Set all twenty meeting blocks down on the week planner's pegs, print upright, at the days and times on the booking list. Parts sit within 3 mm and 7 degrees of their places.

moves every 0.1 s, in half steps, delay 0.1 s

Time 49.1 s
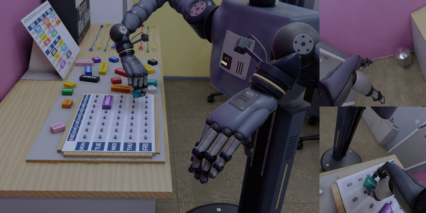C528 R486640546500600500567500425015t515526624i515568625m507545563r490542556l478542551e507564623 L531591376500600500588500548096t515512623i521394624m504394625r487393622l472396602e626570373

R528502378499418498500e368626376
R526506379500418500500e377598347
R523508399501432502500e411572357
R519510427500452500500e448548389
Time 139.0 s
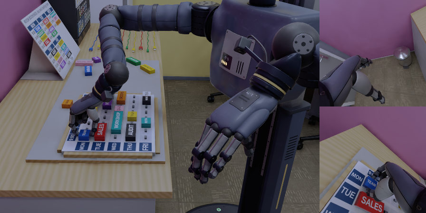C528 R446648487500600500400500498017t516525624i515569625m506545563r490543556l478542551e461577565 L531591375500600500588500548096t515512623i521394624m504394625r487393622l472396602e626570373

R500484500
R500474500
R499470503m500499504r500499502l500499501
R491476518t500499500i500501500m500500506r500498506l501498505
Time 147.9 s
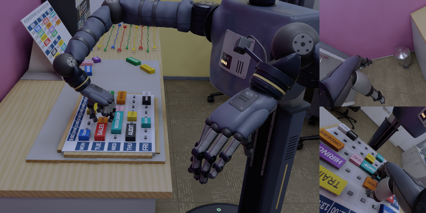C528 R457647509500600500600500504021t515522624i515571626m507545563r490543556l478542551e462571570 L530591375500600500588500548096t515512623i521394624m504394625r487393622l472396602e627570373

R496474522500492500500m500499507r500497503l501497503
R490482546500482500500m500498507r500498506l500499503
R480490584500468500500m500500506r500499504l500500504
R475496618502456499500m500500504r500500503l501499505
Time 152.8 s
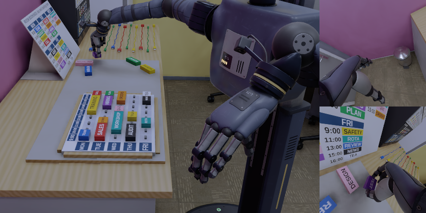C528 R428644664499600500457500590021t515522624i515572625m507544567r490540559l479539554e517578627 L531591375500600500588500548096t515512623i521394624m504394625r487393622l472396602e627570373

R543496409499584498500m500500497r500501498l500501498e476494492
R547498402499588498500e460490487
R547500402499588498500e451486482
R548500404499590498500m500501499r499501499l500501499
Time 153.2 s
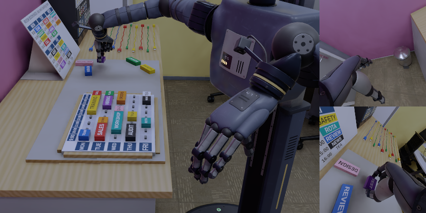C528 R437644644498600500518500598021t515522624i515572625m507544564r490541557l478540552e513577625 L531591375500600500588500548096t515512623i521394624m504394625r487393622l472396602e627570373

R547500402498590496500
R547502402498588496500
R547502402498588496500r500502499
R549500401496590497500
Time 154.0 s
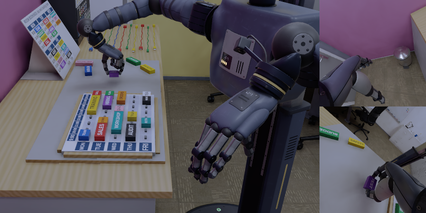C528 R457644601499600501600501504021t515522624i515572625m507545563r490543556l478541551e501573620 L530591375500600500588500548096t515512623i521394624m504394625r487393622l472396602e626570373

R549484401497590499500e549518522
R549484401496590500500
R547488402496590500500
R547494402497592499500
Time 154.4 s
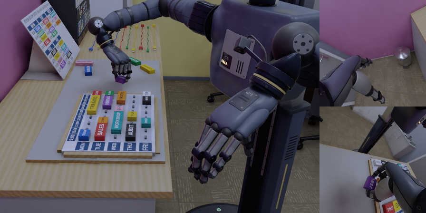C528 R467641579499600501580501440021t515522624i515572625m507545563r490543556l478541551e511577625 L530591375500600500588500548096t515512623i521394624m504394625r487393622l472396602e627570373

R546500400497592499500e576522522
R547506402496590502500e575524516
R542506414496580502500e564518510
R534508434496562500500
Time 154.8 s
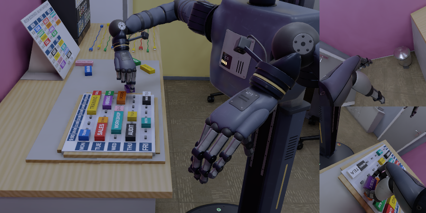C528 R477641558500600502526502403021t515522624i515572625m507545563r490543556l478541551e526581629 L530591375500600500588500548096t515512623i521394624m504394625r487393622l472396602e627570373

R519508457496538500500
R506504481
R503502496498504501500
R502502499498502501500
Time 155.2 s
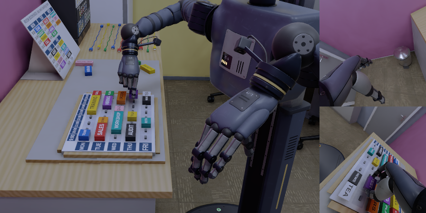C528 R480642551500600501503501400021t515522624i515572625m507545563r490543556l478541551e531581629 L530591375500600500588500548096t515512623i521394624m504394625r487393622l472396602e627570373

R500500500
hold
R500504500
R500510500
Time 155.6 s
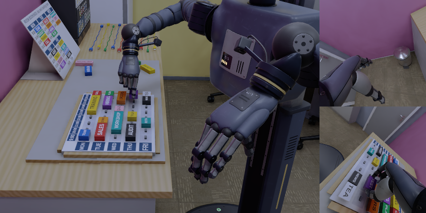C528 R480642551500600500502500400021t515522624i515572625m507545563r490543556l478541551e532581630 L531591375500600500588500548096t515512623i521394624m504394625r487393622l472396602e627570373

R498516501
R498522501
R501524502
R500520500
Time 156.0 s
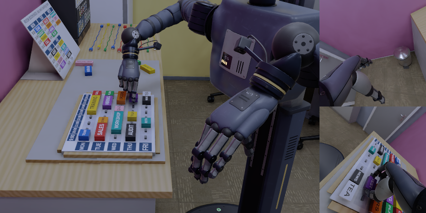C528 R480646551500600500502500400021t515522624i515572625m507545563r490543556l478541551e531581629 L531591375500600500588500548096t515512623i521394624m504394625r487393622l472396602e627570373

R502514499
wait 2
R500502500t501511498i501489498
Rt500504499i500496499
Rt500499500i500501500
R500500500t500498500i500502500
R500492500t500497500i500503500
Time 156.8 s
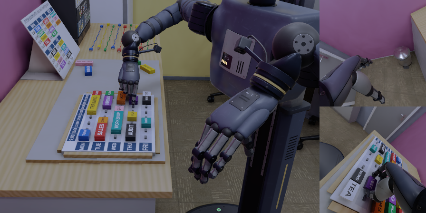C528 R480649551500600500502500400023t515521624i515573625m507545563r490543556l478541551e530580629 L531591375500600500588500548096t515512623i521394624m504394625r487393622l472396602e627570373

R500484500t500496500i500504500e506508499
R500476500m500500501r500499501l500500501
R500470504500498500500m500499505r500498504l500500503
R498474523502488499500m500498507l500499503
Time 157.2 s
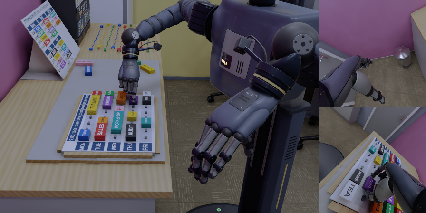C528 R480646551500600500502500400029t515517624i515577625m507545563r490543556l478541551e531581629 L531591375500600500588500548096t515512623i521394624m504394625r487393622l472396602e627570373

R495482547502474499500m500499507r500499506l501498505
R492490585500452500500m500500506r500499505l501499503e509508500
R490494617499434498500r500499504l500500503e500504500
R488496632499426498500r500500502l500500502e483498497
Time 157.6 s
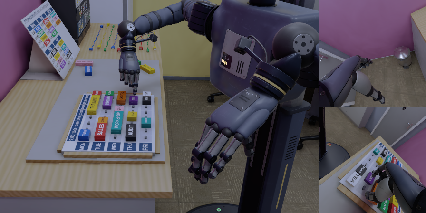C528 R480641562499600501523501403029t515516624i515577625m507543572r490541563l478540556e534582630 L531591375500600500588500548096t515512623i521394624m504394625r487393622l472396602e627570373

R486500632502424499500r500500502e474492497
R486500632502424499500l501500501e470486498
R489500633502424499500l501500501e468466498
R489500633504424498500e461446498
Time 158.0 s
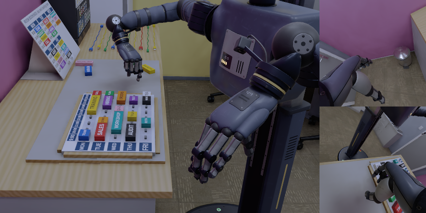C528 R478641591499600499572500430029t515516624i515578625m507543574r490540565l478540558e530581629 L530591375500600500588500548096t515512623i521394624m504394625r487393622l472396602e627570373

R489502633504424500500e464440496 Le498500501
R488502632503424501500e471444492
R486500632503424501500e476448492
R486500632504424500500e480454492
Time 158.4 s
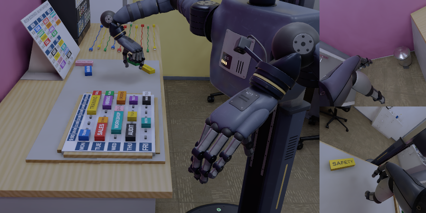C528 R476641620500600498598500480029t515516624i515578625m507543574r490540566l479540559e524569629 L530591375500600500588500548096t515512623i521394624m504394625r487393622l472396602e627570373

R487502634504422500500
R487508634503422501500
R490514631503426501500
R491518606504440500500
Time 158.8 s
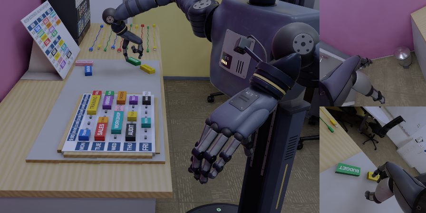C528 R474641649500600498593501537029t515516624i515578625m507543574r490540566l479540559e521562628 L530591375500600500588500548096t515512623i521394624m504394625r487393622l472396602e627570373

R493520575504458500500
R495514538503476501500
hold
hold
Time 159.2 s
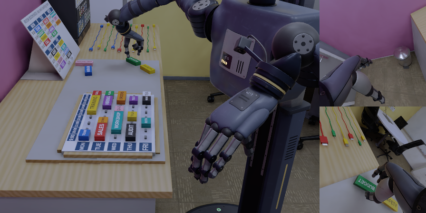C528 R473645666501600499576500565029t515516624i515578625m507543574r490540566l479540559e521561628 L530591376500600500588500548096t515512623i521394624m504394625r487393622l472396602e627570373

R500500500
R501504502
R500518500501500502500
R500530500
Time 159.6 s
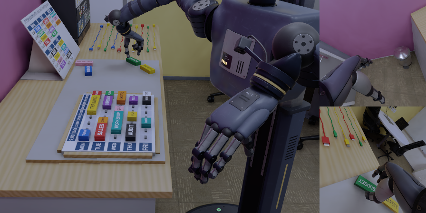C528 R473645666500600500576500565029t515516624i515578625m507543574r490540566l479540559e521561628 L531591375500600500588500548096t515512623i521394624m504394625r487393622l472396602e627570373

R500530500e493514499
R500524500
hold
R500504500
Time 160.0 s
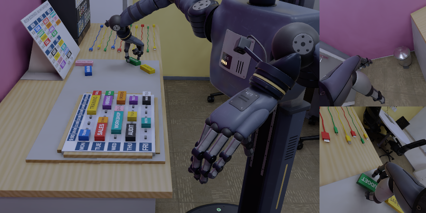C528 R473651666500600500576500565029t515516624i515578625m507543574r490540566l479540559e519563627 L530591375500600500588500548096t515512623i521394624m504394625r487393622l472396602e627570373

hold
hold
Rt500504500i500496500
Rt500512500i500488500
Ri500488500
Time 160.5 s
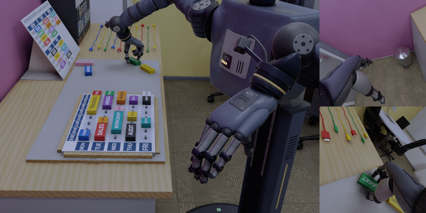C528 R473652666500600500576500565028t515517624i515577625m507543574r490540566l479540559e519563627 L530591375500600500588500548096t515512623i521394624m504394625r487393622l472396602e627570373

Rt500502500i500497500
Rt501505498i501494498m500500499r500500499l500500499
Rt501511497i502489497m500500497r500500497l500500497
R500496500t501514497i502488497
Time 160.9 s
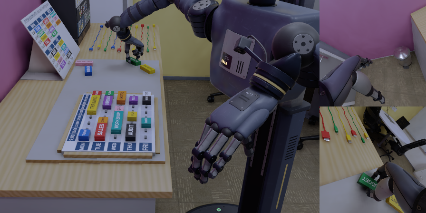C528 R473652666500600500576500565017t515524624i515568625m507543574r490540566l479540559e519563627 L531591375500600500588500548096t515512623i521394624m504394625r487393622l472396602e627570373

R500474500t501514497i502488497m500500497r500500497l501500498
R500456496i501487497m500500497r500500497l501501498
R498462479500502500500m500500497l501501498
R495480455500506500500m500500497r500500497l500500498
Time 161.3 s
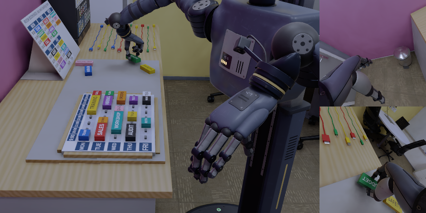C528 R472647666500600500576500565015t515526624i515568625m507543569r490540562l479540556e521561628 L530591376500600500588500548096t515512623i521394624m504394625r487393622l472396602e627570373

R486492420500510500500m500500497l500500498
R482496390500514500500m500500497r500501497l500500498
R480498376499516498500e478516496
R481500375499516498500m500501498l500501498e472522494
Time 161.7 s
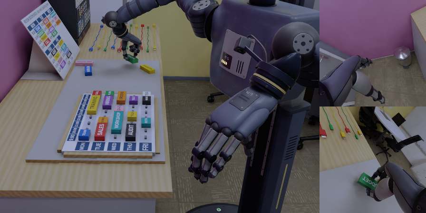C528 R470644650499600500580500560015t515526624i515568625m507544565r490540559l479540553e521561628 L530591376500600500588500548096t515512623i521394624m504394625r487393622l472396602e627570373

R481500375498514501500r500501499
R481500375498514501500
R480500373499516498500
R480500373499516498500m500501499r499501499
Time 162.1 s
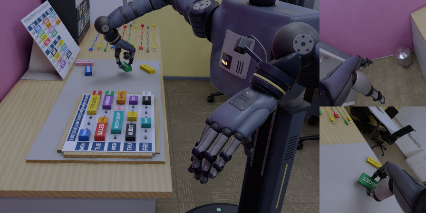C528 R465644622499600501586500550015t515526624i515568625m507544564r490541557l478541551e514565626 L531591375500600500588500548096t515512623i521394624m504394625r487393622l472396602e626570373

R481492375497516499500
R481484375498516501500
R481482375498516501500
R481486375497516499500
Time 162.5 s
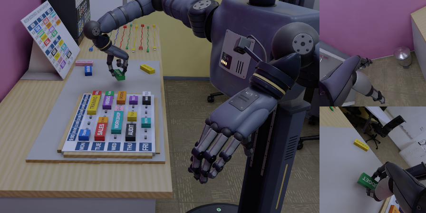C528 R461642594500600501592500540016t515526624i515568625m507545563r490542556l478541551e501571620 L530591375500600500588500548096t515512623i521394624m504394625r487393622l472396602e626570373

R481494375499514498500
R480498376500514500500e429522440
R480500378498516501500
R482500377498516501500
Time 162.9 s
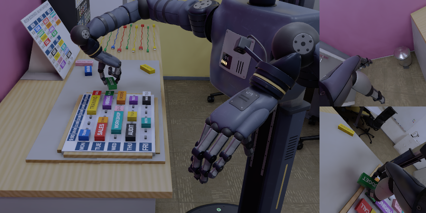C528 R456640567500600501596500529016t515526624i515568625m507545563r490542556l478541551e486577609 L530591375500600500588500548096t515512623i521394624m504394625r487393622l472396602e627570373

R484500376498514501500
R482500377498514501500
R480500378498516501500
R481500375498516501500
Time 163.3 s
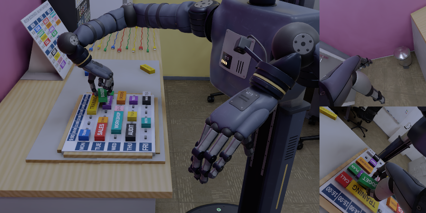C528 R452640539500600501598500518016t515526624i515568625m507545563r490542556l478541551e473581593 L531591375500600500588500548096t515512623i521394624m504394625r487393622l472396602e627570373

R482502377500514500500
R482506381500514500500
R485508404498512501500
R492510435498508501500
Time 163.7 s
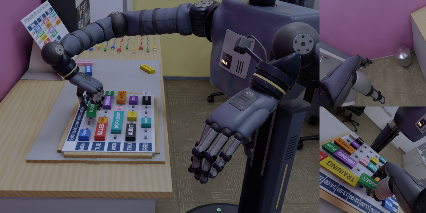C528 R447641512500600501600500506016t515526624i515568625m507545563r490542556l478541551e463586571 L531591375500600500588500548096t515512623i521394624m504394625r487393622l472396602e627570373

R495506469
R498502492
hold
R501500502498500501500
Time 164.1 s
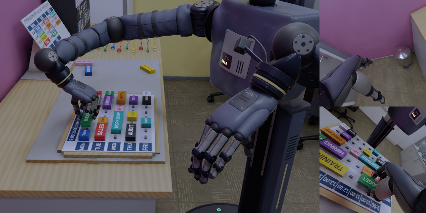C528 R446642503500600501600500502016t515526624i515568625m507545563r490542556l478541551e462587563 L530591375500600500588500548096t515512623i521394624m504394625r487393622l472396602e627570373

hold
hold
R498506501
R498514501500498500500
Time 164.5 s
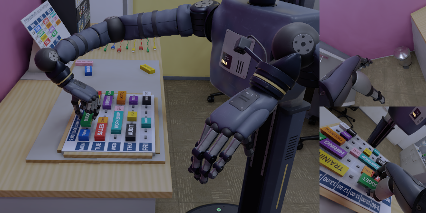C528 R446642503500600500600500502016t515526624i515568625m507545563r490542556l478541551e462587564 L530591375500600500588500548096t515512623i521394624m504394625r487393622l472396602e627570373

R498520501
R500524500
R500522500
R500518500
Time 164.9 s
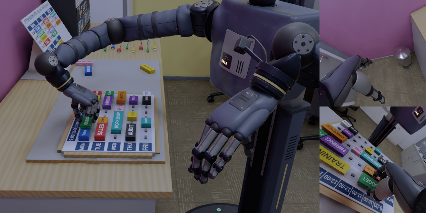C528 R445646503500600500600500503016t515526624i515568625m507545563r490542556l478541551e462589563 L530591375500600500588500548096t515512623i521394624m504394625r487393622l472396602e627570373

hold
hold
hold
R500502500t500506499i501493499
Rt500501500i500499500
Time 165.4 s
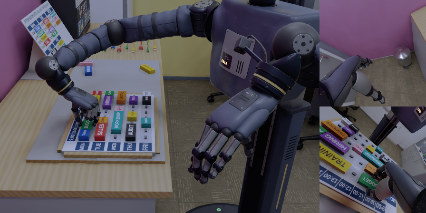C528 R445649503500600500600500503016t515526624i515568625m507545563r490542556l478541551e462589563 L531591375500600500588500548096t515512623i521394624m504394625r487393622l472396602e627570373

Rt500498500i500501500
R500498500t500497500i500503500
R500492500t500497500i500503500
R500484500
